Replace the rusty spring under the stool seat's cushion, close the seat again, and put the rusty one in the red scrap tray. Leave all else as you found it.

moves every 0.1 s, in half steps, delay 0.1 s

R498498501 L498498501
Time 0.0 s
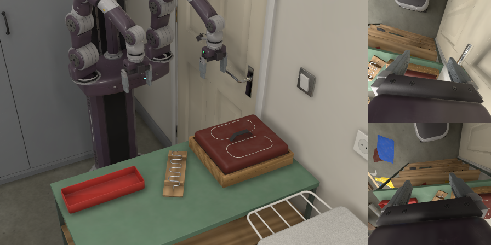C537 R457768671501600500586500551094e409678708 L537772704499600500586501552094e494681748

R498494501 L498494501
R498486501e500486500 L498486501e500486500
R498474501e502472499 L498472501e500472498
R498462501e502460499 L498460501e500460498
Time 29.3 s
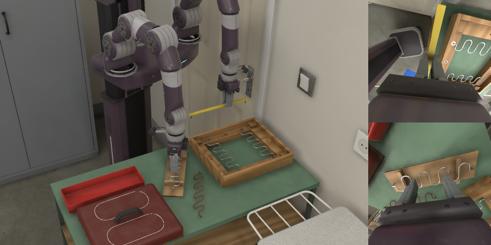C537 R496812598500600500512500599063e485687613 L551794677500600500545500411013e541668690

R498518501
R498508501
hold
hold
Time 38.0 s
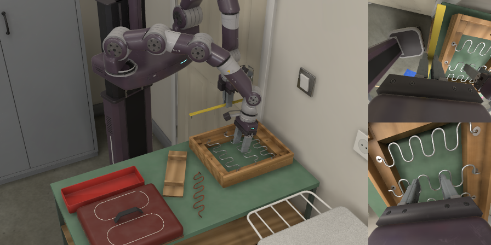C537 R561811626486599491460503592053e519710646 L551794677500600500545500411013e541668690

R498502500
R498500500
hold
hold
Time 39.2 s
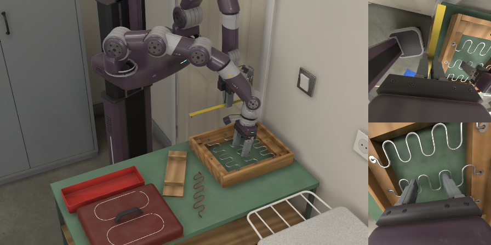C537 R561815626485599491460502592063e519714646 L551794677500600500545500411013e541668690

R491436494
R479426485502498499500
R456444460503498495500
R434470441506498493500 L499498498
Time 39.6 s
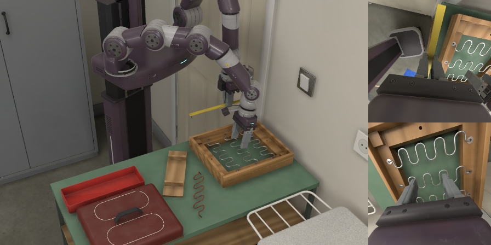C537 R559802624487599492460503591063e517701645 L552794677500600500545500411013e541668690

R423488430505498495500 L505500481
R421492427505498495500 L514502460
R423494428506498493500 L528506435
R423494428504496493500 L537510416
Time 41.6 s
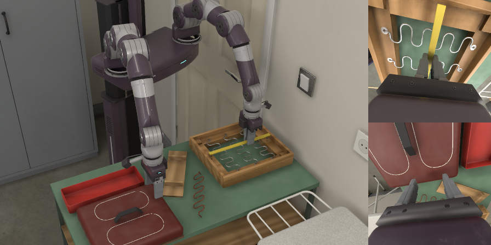C537 R476796548501600501455500590063e464689596 L570809632500600500545500411013e547697670

R424494430
R426496430498498501500
R445504447
R465512467
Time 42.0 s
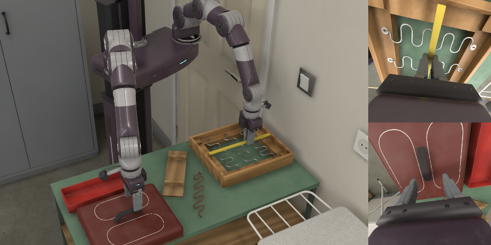C537 R460796533500600500455500589063e453697590 L570809632500600500545500411013e547697670

R485510486 L501498504
R495506497
hold
hold
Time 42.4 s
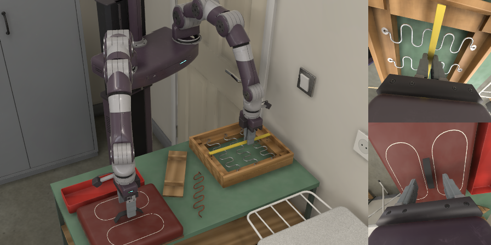C537 R456798530500600500455500589063e451703588 L570809632500600500545500411013e547697670

hold
R501498504
hold
L501498504
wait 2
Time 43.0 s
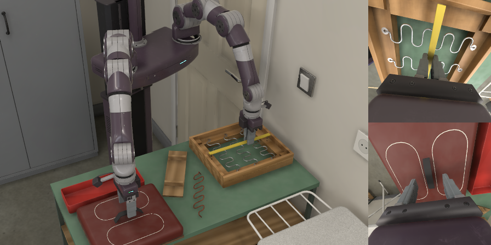C537 R456798530500600500455500589063e451703588 L570809632500600500545500411013e547697670

hold
R500506502 L500502502
R500518502 L501508502
R500532502 L501514502
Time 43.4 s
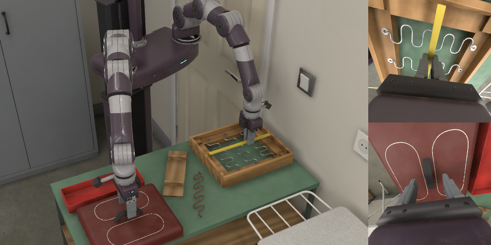C537 R456799530500600500455500589063e451703588 L570810632500600500545500411013e547697670

R501540502 L501514504
R501528502 L499510504
R500512502 L499504504
L499502504
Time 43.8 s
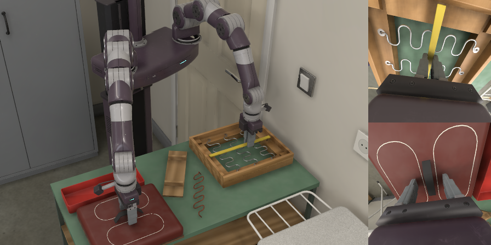C537 R457806529500600500455500589063e451710587 L570813633500600500545500411013e547699670

hold
L500498502
R501496504500500498460
R501496504500500498460
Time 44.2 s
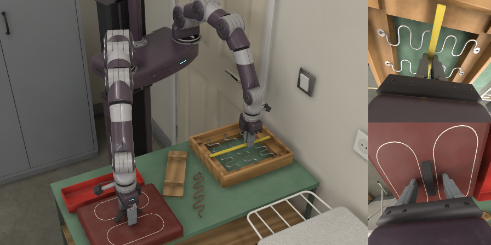C537 R457807529500600500455500589063e451710587 L570813633500600500545500411013e547700670

R500496502500500500461
hold
hold
hold
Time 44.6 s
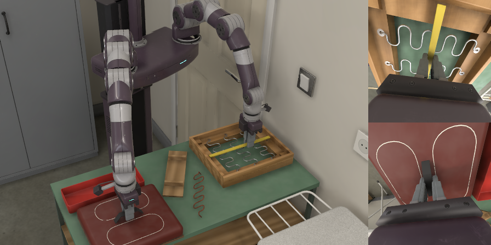C537 R457807529500600500455500589017e451711587 L570813633500600500545500411013e547700669

R499498504500500500493
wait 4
R501498506
R502498509
hold
hold
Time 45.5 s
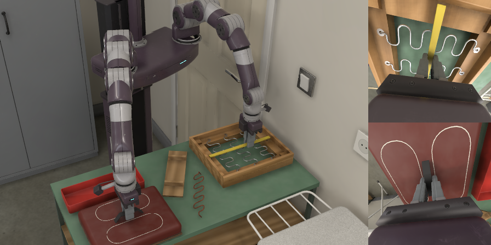C537 R457807530500600500455500589016e451710587 L570813632500600500545500411013e547700669

hold
R501476504 L500506502
R501452504 L500514502500500500524
R500420500 L501510504
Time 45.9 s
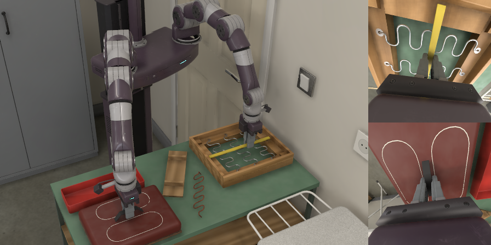C537 R457805530500600501455500589015e451709587 L570815632500600500545500411016e547700669

R506406508 L501498506
R531422532 L499474506
R558456559 L499452506
R573478573500500500500 L495432511
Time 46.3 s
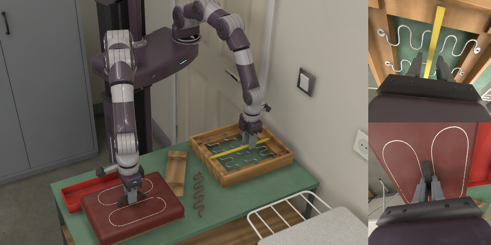C537 R461790534500600500455500589015e452694590 L570812633500600500545500411037e547700670

R578486577 L486424523
R579490579 L467436550
R579490581 L451454572
R577490581 L444466585
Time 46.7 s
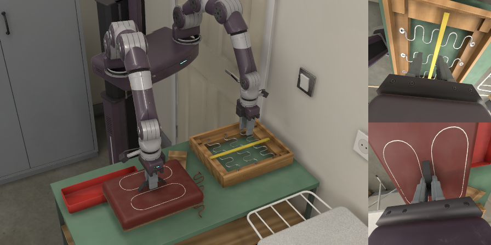C537 R478789550500600500455500589015e462684597 L566799640501600499545499411037e545685674

R577490579 L444470587
R580492577 L443472589
R580492577 L444472587
R580492577500500500500 L444474587
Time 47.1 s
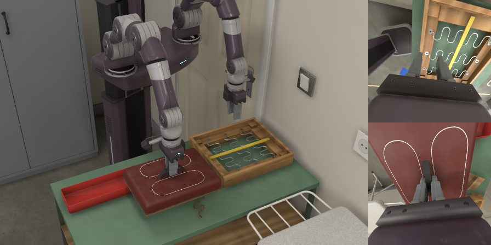C537 R495788565500600500455500589015e473679605 L554792657501600499545499411037e539672682

R579492579 L447476582
R579492579 L459480566
R578492577 L472486547
R580492575 L484492525
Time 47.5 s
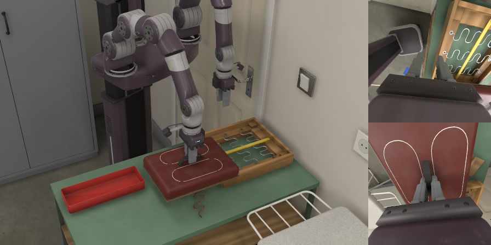C537 R512788582500600500456500590015e483676614 L545787672501600499545499411037e534663690

R580494575
R580494577
R580494577
R578492577
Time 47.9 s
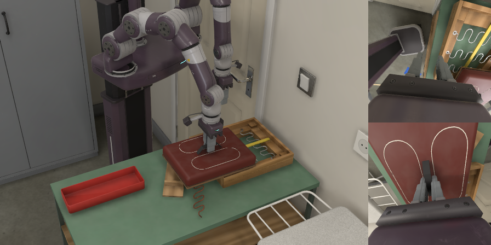C537 R530788597500600500456500590015e494677624 L544787674501600500545500411037e533662692

R578492577
R578492577
R580492575
R580494575500500500500
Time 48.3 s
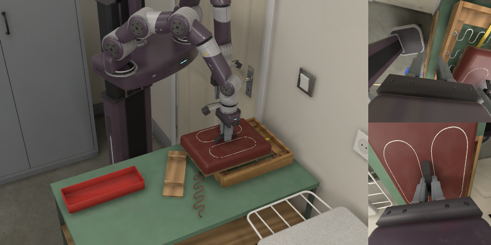C537 R546788613500600500456500590015e503679634 L544787674500600500545500411037e533662692

R575494572
R555506555
R535516535
R515514516
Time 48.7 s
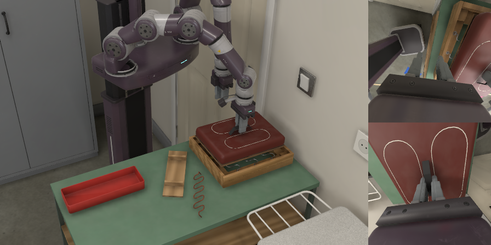C537 R561789626499600500456499590015e511685643 L544787674500600500545500411037e533662692

hold
R500496500
hold
hold
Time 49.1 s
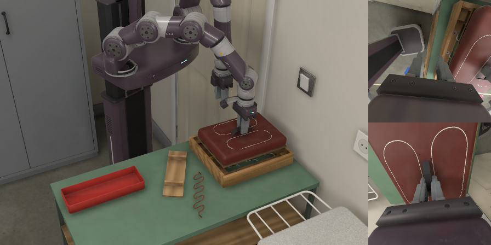C537 R562791627500600500456500590015e512688644 L544787674500600500545500411037e533662692

hold
hold
R496494499
R495494497 L496498501
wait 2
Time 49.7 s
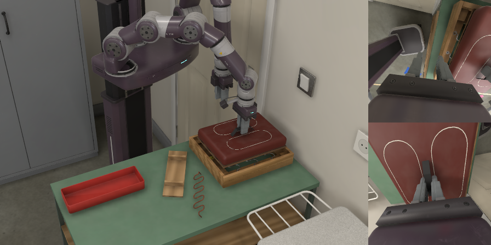C537 R562791627500600500456500590015e512688644 L544787674500600500545500411037e533662692

hold
R498500501
R496506501
R496512499
R498516500
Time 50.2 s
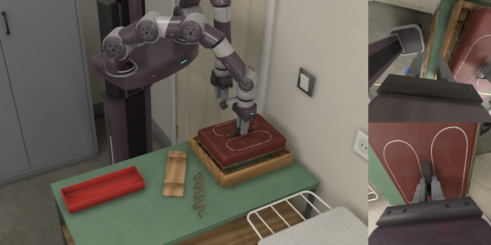C537 R562792627500600500456500590015e512689643 L544787674500600500545500411037e533662692

R498516501
R498514501
R498506501
hold
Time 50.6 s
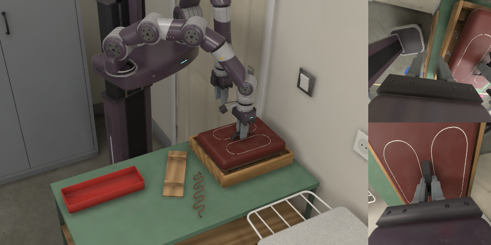C537 R562797627500600500456500590015e513692643 L544787674500600500545500411037e533662692

hold
R498498501498500500540
R498498501498500500540 L498498500
R498498501500500500540
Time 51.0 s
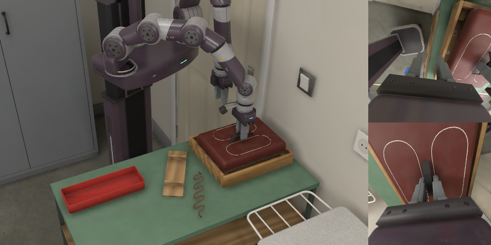C537 R562797627500600500456501590036e513693643 L544787674500600500545500411037e533662692

R496500499500500500512
hold
R498498501
R498486501
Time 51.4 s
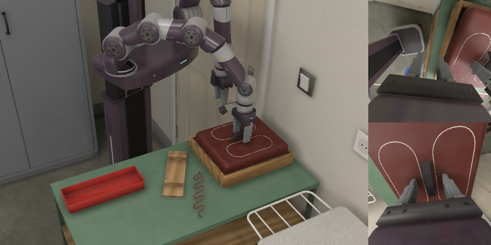C537 R562797627500600500456500590063e513693643 L544787674500600500545500411037e533662692

R498468501
R488460489500504498500
R471462466501510496500
R452476443503516497500
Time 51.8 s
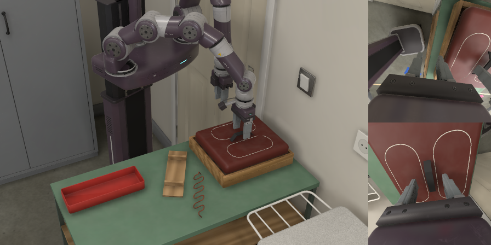C537 R560791625501600500457501590063e512688643 L544787674500600500545500411037e533662692

R438494425503520495500
R432506415502522492500
R429508413500524492500
R428508414500524492500
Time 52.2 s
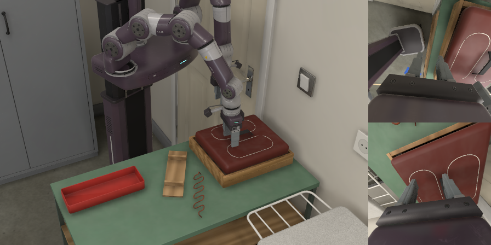C537 R547790609507600501471501596063e504682633 L544787674500600500545500411037e533662692

R430508415502524492500
R431508413502524492500
R431508413500524492500
R430510415500524492500
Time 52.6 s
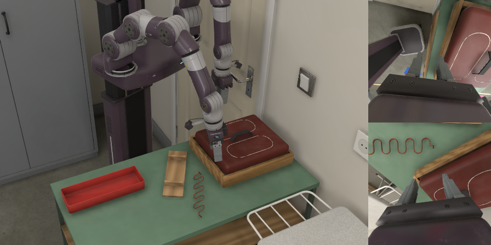C537 R532792590513599501489501599063e494681621 L544787674500600500545500411037e533662692

R430508415502524492500
R437520421501522494500
R448542436499518494500
R465556458499512496500
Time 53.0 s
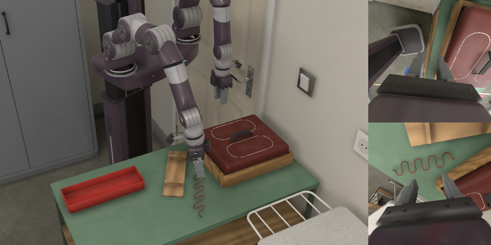C537 R518796573519598499506500600063e484684610 L544787674500600500545500411037e533662692

R484560482498506500500
R497546497
R501524504
hold
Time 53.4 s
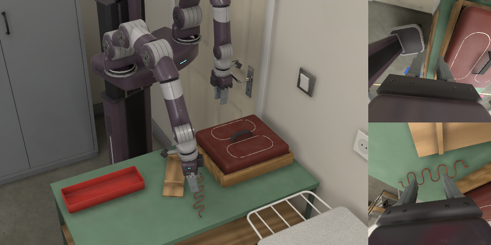C537 R515808568520598498510500600063e481694604 L544787673500600500545500411037e533662692

hold
hold
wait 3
R501498502
R503498503
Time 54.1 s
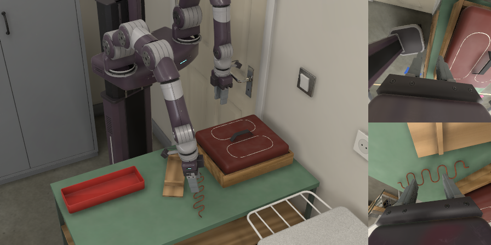C537 R515808569520598498510500600063e482695604 L544787674500600500545500411037e533662692

hold
hold
hold
R501508502
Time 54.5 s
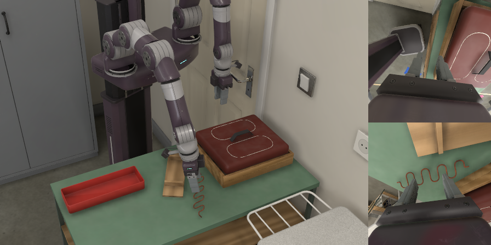C537 R515808569520598498510500600063e482695604 L544787674500600500545500411037e533662692

R503520503500498502500
R507530504
R510532502500496502500
R507534504
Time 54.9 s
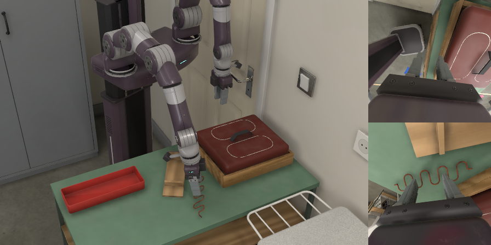C537 R517813569519598498508500600063e483699604 L544787674500600500545500411037e533662692

R505532503
R503520503500500500500
R501508502
R500502500
